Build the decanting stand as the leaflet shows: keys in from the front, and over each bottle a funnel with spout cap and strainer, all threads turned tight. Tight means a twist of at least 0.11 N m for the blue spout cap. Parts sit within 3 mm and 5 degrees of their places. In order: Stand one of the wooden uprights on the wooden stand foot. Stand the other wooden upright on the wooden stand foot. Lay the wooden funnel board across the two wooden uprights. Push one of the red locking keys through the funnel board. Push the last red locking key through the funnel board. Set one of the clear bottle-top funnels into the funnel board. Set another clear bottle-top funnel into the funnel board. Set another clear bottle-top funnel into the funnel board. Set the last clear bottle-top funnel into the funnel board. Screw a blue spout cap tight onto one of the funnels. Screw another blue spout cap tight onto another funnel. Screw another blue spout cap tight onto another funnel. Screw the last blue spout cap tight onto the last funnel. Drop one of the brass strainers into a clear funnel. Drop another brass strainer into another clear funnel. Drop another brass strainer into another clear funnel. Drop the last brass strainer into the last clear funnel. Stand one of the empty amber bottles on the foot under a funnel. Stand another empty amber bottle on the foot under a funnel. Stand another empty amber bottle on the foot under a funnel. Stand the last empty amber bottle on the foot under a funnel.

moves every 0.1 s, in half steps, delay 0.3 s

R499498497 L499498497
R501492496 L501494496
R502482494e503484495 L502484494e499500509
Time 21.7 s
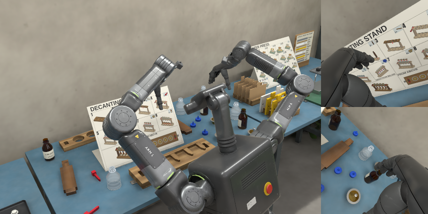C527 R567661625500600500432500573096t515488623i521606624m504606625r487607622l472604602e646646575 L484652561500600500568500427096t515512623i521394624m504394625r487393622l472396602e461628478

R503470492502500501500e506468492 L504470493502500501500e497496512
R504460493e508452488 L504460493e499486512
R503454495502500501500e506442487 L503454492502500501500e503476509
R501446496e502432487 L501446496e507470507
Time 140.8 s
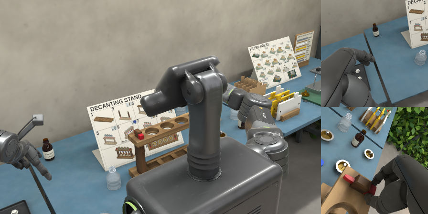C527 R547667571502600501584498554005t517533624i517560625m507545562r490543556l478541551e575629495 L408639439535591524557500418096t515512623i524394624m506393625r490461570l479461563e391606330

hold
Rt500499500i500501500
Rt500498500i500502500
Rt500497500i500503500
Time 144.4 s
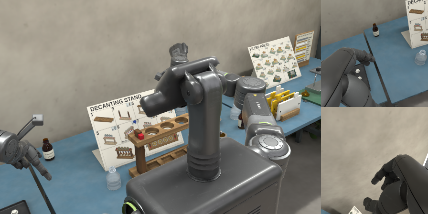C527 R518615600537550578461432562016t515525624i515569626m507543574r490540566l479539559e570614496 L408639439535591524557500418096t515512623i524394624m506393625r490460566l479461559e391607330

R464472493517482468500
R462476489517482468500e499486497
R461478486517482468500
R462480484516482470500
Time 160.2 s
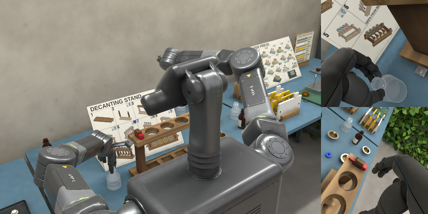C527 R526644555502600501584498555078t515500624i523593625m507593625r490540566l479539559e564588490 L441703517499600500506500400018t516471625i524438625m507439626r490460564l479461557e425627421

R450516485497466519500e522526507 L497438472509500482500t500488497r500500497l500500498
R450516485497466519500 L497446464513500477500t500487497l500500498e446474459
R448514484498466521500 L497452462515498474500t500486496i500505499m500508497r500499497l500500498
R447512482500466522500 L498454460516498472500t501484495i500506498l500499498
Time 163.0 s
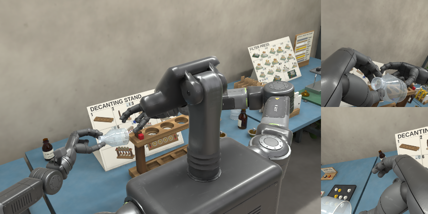C527 R466643502424544453445494583078t515500624i523593625m507593625r490540566l479539560e592617490 L444639472581521554543542420017t515471625i524438625m507439625r490457556l478458551e387628357

R513474451503492538500 L504478479509500487500
R512472450505492539500e517610478
R512474453505492539500e510612478 L502496497501500498500
R515476457503494538500e506590480
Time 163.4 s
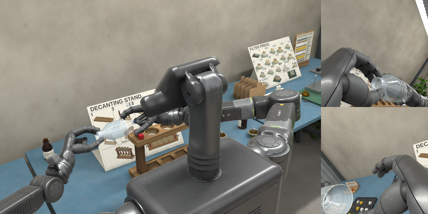C527 R468637492417523449444476579078t515500624i523593625m507593625r490540566l479539560e597623488 L445631466583502556550542424017t515471625i524438625m507439625r490457556l478458551e387630352

R513482466502496530500e502542489
R505488482502498516500e497512498 L501498498
hold
Lt501485496m499510496
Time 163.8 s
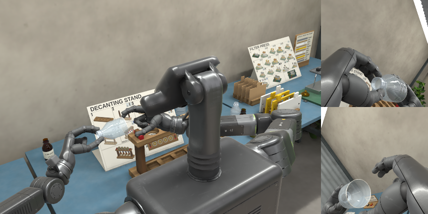C527 R471631483417503445448460576078t515500624i523593625m507593625r490540566l479539560e599639485 L445630465583501556550542425017t515471625i524438625m507439625r490457556l478458551e387630351

hold
hold
hold
L503498499
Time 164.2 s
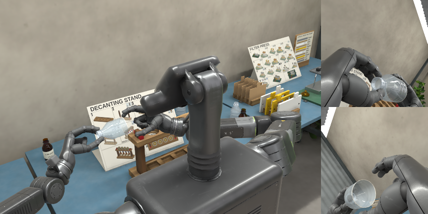C527 R471630482417500445450458575078t515500624i523593625m507593625r490540566l479539560e599640485 L445630465583501556550542425017t515471625i524438625m506440625r490457556l478458551e387630351

R503498499
hold
hold
hold
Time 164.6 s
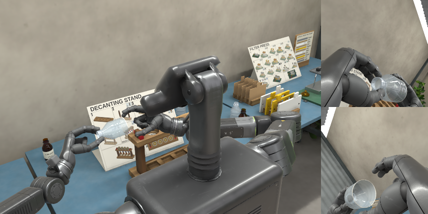C527 R471630482417500445450458575078t515500624i523593625m507593625r490540566l479539560e599640485 L445631465583501556550542425017t516471625i524438625m506440625r490457556l478458551e387630351

R486498488
R473496479
R466498475
R472498481
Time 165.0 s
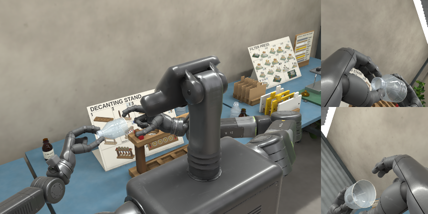C527 R471630482417500445450458575078t515500624i523593625m507593625r490540566l479539560e599640485 L445631465583501556550542425017t516471625i524438625m506440625r490457556l478458551e387630351

R483498489
R496498495
R501498498
hold
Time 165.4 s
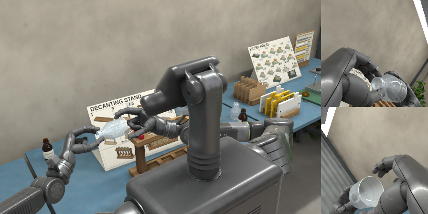C527 R465630478417500444449458575078t515500624i523593625m507593625r490540566l479539560e594646485 L445631465583501556550542425017t516471625i524438625m506440625r490457556l478458551e387630351

hold
Rt500503500i500497500m500497500
Rt500505500i500495500m500495500
Rt500505500i500495500m500495500
Rt500505500i500495500m500495500
Rt500505500i500495500m500495500
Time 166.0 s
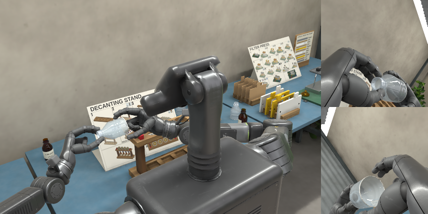C527 R464630478417500444450458575077t515501624i523592625m507592625r490540566l479539560e593647485 L445631465583501556550542425017t516471625i524438625m506440625r490457556l478458551e387630351

Rt500505500i500495500m500495500
Rt500505500i500495500m500495500
Rt500505500i500495500m500495500 Lt500485496i499505499m500510495
Rt500504500i500495500m500495500
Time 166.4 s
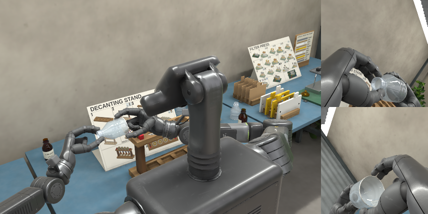C527 R464630478417500444450458575064t515507624i523585625m506586625r490540566l479539560e593647485 L445631465583501556550542425017t516471625i524438625m506440625r490457556l478458551e387630351

Rt500499500i500495500m500495500
Rt500502500i500499500m500499500
Rt500508500i500499500m500499500r500500498l500500499
Rt501514499i500497500m500498500r500500497l501500497
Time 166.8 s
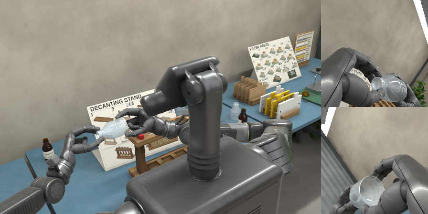C527 R464630478417500444450458575054t515511624i523580625m506580625r490540566l479539560e593647485 L445631465583501556550542425017t516471625i524439625m506440625r490457556l478458551e387630351

Rt501513499i500495500m500495499
Rt501513498i499492499m500492498r500500497l501501497
Ri499491499m500491498r500500497l501500497
Rr500500497
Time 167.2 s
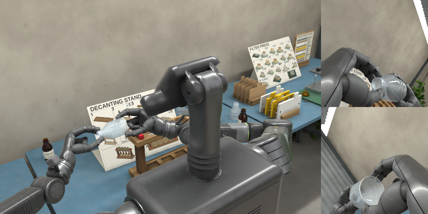C527 R464630478417500445450458575051t515514625i524579625m506579625r490540565l479539558e593647485 L445631465583501556550542425016t516471625i524439625m507440625r490457556l478458551e387630351

Rt501513499m499493499r500500497l500500498
Rr500500497l500500498
Lt500489497i499503499m499507497
Rt501514498m500494499r500501498l500501498 Lt500496499i500501500m500503499
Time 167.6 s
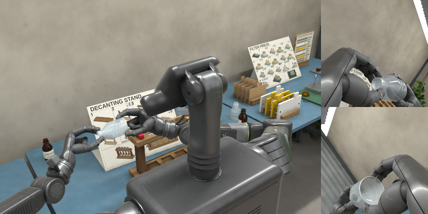C527 R464630478417500445450458575048t515514624i523578625m507577625r490540560l480539554e593647485 L445631465583501556550542425016t516471625i524439625m507440625r490457556l478458551e387630351

Lt500501500i500499500m500499500
Lt500501500i500499500m500499500
Rr499501499l500501499 Lt500502500i500498500m500498500
Lt500502500i500497500m500498500
Lt500505500i500494500m500492500r500501501l500501501
Rt500514498r500502499l500501500 Lt499509500i500490500m500488500r500501502l500500503
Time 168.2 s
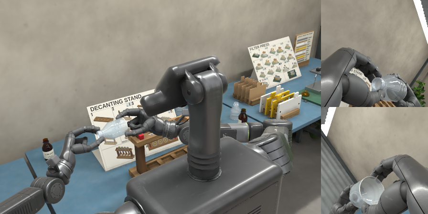C527 R464630478417500445450458575049t515514624i523578625m506578625r491541557l479541552e593647485 L445631465583501556550542425019t516473625i524438625m506439625r490457556l478458551e387630351

Lt499506500i500491500r500502506l500501504
Lr500501504l501502506
Lr500502506
Lr500501505l500501502
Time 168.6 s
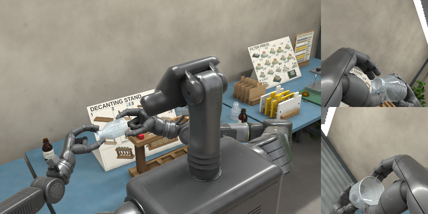C527 R464630478417500445450458575049t515513624i523578625m506578625r490542556l478542551e593647485 L445631465583501556550542425035t515479625i524429625m507429625r490458557l478458553e387630351

R502498501502500497500 L499498497l500500502
R508496517504504486500 L488498489
R512494532509506475500e521444509 L475500481r500500501
R514492536513506470500e526408515 L464500478495498504500
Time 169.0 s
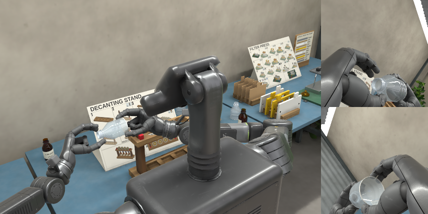C527 R464630478417500444450458575049t515513624i523578625m506578625r490543556l478542551e593647485 L445631465583501556550542425040t515481625i524426625m507426625r490460564l478460557e387630351

R514492536513506470500e520394513 L461502479490496508500l501501501
R515492534512506472500e517392507 L466504487488496511500
R514492536511508473500e511392502 L477506494486496514500
R514494536511508473500 L486506503484496516500
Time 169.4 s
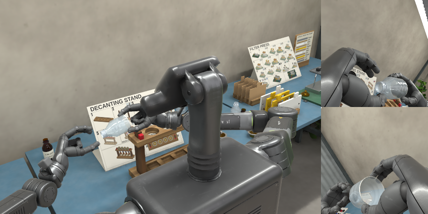C527 R466630484416518448445461574049t515513624i523578625m506578625r490543556l478542551e596637487 L440631462583503556550541424040t515481625i524426625m507426625r490460566l478460559e387629347

R513492538510508471500 L486504503483496518500
R514494541511506469500 L483508503481494518500
R515492542512508467500 L482506502481494518500
R514494543513508466500 L484506499478494519500
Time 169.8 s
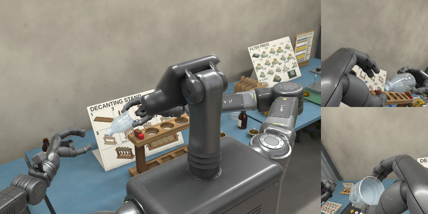C527 R469630492419538454442467574049t515513624i523578625m506578625r490543556l478542551e599616487 L435633462580517558548538421040t515481625i524426625m507426625r490460566l479461560e388625342

R516494544513508466500e477412477 L479506496478494519500e502452494
R516498544513508466500e474430478 L478506493478494519500e501432496
R515502546514510464500e472438481 L477502492478494519500
R513502545516508465500 L477502487478494519500e512434493
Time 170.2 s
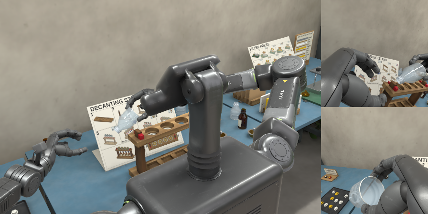C527 R472630501428559462439474575049t515513624i523578625m506578625r490543556l478542551e596594484 L431635462574536557547532418040t515481625i524426625m507426625r490460566l479461560e388620340

R513506545513508466500 L472500484478492519500e507474483
R513508542513508466500e467470495 L476506479476494518500e503500481
R511510541513508466500e467480499 L472500477478494519500e502500482
R512512544513508466500e466488504 L473502475476494518500e504500483
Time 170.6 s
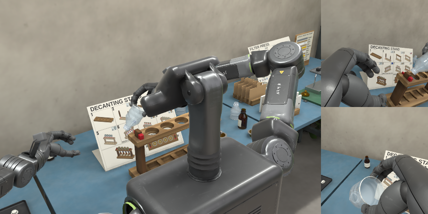C527 R476632511443578473438482576049t515513624i523578625m506578625r490543556l478542551e591582481 L425638460566554553547525416040t515481625i524426625m507426625r490460566l479461560e389605339

R512512544513508466500e462488506 L473500472476492518500
R513514542513508466500e461492508 L474498471476492518500
R513516545513508466500e458494508 L473496465476492518500
R512516544513508466500e454500510 L472496462476492515500
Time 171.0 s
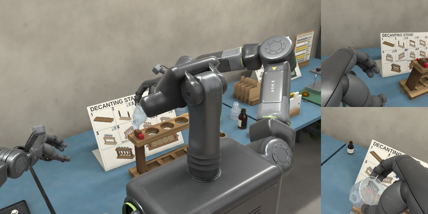C527 R479635521463591483439490579049t515513624i523578625m506578625r490543556l478542551e584577480 L419639455556569545549517414040t515481625i524426625m507426625r490460566l479461560e390605335

R513518542513508466500e453504512 L472494459476492515500
R512524539514508468500e455510513 L473494461476494515500
R509532530510506478500e468518515 L477496463478494514500
R506540513505502489500e488528518 L481496471481496511500
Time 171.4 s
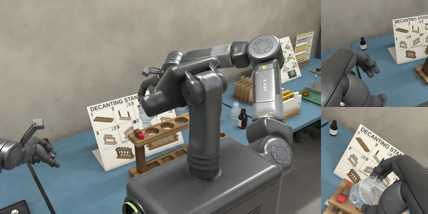C527 R482639530486599494442497581049t515513624i523578625m506578625r490543556l478542551e575576482 L413639447545582535552508415040t515481625i524426625m507426625r490460566l479461560e391603332

R503530502e500524514 L491496482488498507500
R503512499e503512507 L498496492
L502498497499500502500
hold
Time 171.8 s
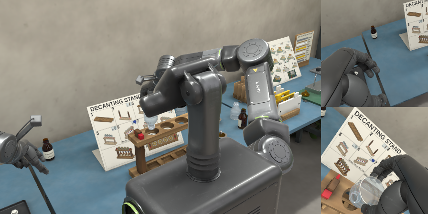C527 R483646536500600499444501583049t515513624i523578625m506578625r490543556l478542551e569580485 L407639440536590524555500417040t515481625i524426625m507426625r490460566l479461560e392602329

hold
hold
R503520499503500499500e503514507
R503540499e504530515
R504552498503500499500t502514498m500493498e507542519
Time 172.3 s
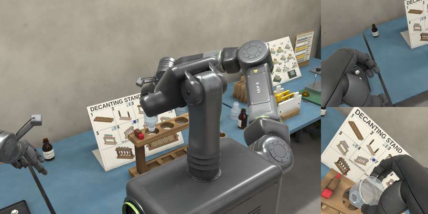C527 R483647536499600499444500583049t515513624i523578625m506578625r490543556l478542551e569582486 L407639440535591523555500417040t515481625i524426625m507426625r490460566l479461560e392601329

R504550501e508542517
R503546499502502501500e508544517
R501536498e507538514
R503522499e504522508
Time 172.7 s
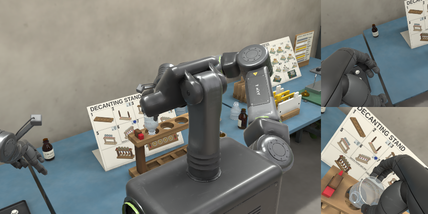C527 R483653536500600501444499583049t515513624i523578625m506578625r490543556l478542551e570587489 L407639440535591523555500417040t515481625i524426625m507426625r490460566l479461560e392601329

R503508499e502512504
Re502504501
hold
Rt500511499i500495499m500496499
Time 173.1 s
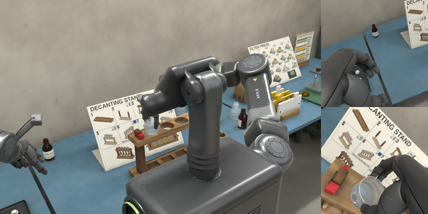C527 R484662536500600502445498583049t516513624i523578625m506577625r490543556l478542551e571594492 L407639440535591523555500417040t515481625i524426625m507426625r490460566l479461560e392601329

Rt500504500i500498500m500498500
Rt500499500i500501500m500501500
Rt500499500i500501500m500501500
Rt500499500i500502500m500502500
Rt500498500i500502500m500502500
Rt500495500i500506500m500507500r500499501l500499501
Rt500491500i500510500m500510500r500497503l500500503
